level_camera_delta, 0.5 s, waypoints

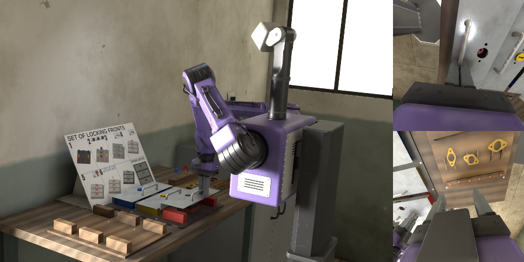R 83 509 2112, 0 100 0, 52 0 85, 66. L 62 590 1848, 0 100 -1, -85 1 52, 8. Base. Camera 667, 1 19 98, 100 -6 0

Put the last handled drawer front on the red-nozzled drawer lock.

R501500500 L502517500500500501492 B500500500
